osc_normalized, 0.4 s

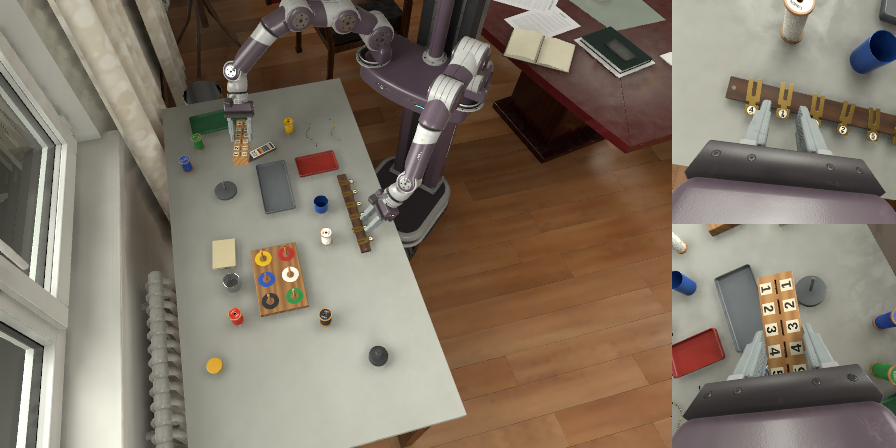R 595 -384 144, 47 36 -81, 61 -79 0, 49. L 575 134 39, 45 -34 -82, -60 -80 0, 37. Base. Camera 1318 541 1373, -43 -31 -85, -58 81 0

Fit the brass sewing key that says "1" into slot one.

[0.000, 0.000, 0.000, 0.000, 0.000, 0.000, 0.16, 0.018, -0.014, -0.070, -0.002, -0.017, -0.001, 0.35, 0.000, 0.000, 0.000]
